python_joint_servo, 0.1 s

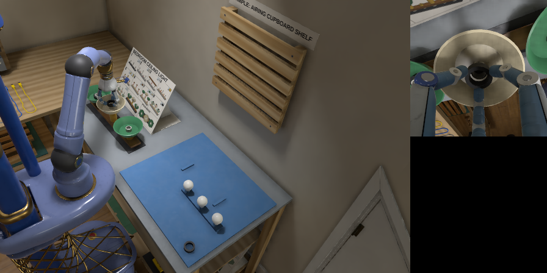R joints -34 26 19 96 -10 59 -169, 377 350 154, 0 0 -100, -71 -71 0, 37, tips 0 -27 146, 23 13 146, -22 13 146. Torso joints 516. Base. Camera -50 -908 1200, 46 54 -70, 81 -58 8
arm.servo_j([-0.589, 0.460, 0.326, 1.680, -0.170, 1.027, -2.953])
arm.gripper.move(0.037)
arm.move_thumb(0.000, -0.027, 0.146)
arm.move_index(0.023, 0.013, 0.146)
arm.move_middle(-0.022, 0.013, 0.146)
torso.move(0.516)
base.move(0.000, 0.000, 0.000)

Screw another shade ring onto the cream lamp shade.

arm.servo_j([-0.590, 0.472, 0.324, 1.694, -0.177, 1.001, -2.948])
arm.gripper.move(0.022)
arm.move_thumb(0.000, -0.012, 0.140)
arm.move_index(0.004, 0.003, 0.136)
arm.move_middle(-0.004, 0.002, 0.137)
